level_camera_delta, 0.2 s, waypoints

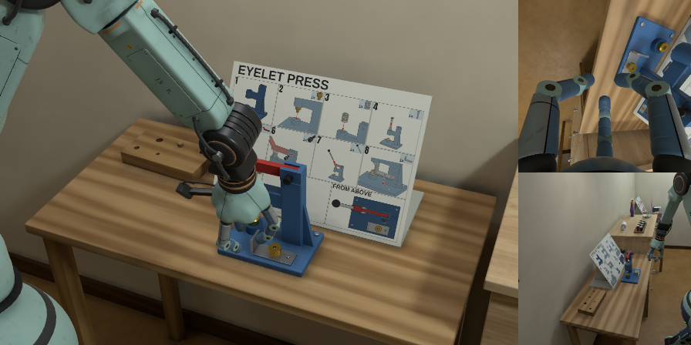R -53 810 933, 4 97 24, 62 -21 76, 32, tips 0 -24 147, 21 12 147, -21 12 147. Base. Camera 1748, -2 59 81, 100 4 0

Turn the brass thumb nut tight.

done
